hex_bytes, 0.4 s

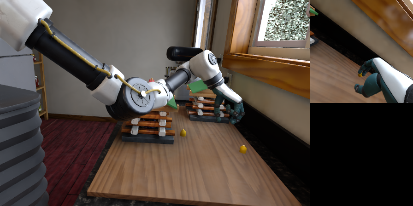R 275 248 697, 1 100 0, 100 -1 -10, 32, tips 15 23 125, 23 70 125, 6 71 125, -10 40 66, -21 39 59. Base. Camera 366, 2 28 96, 100 -6 0

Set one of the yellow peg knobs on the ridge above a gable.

72495C8818038007E3ACA8008008008008008008007F2800800800800800800800800800800
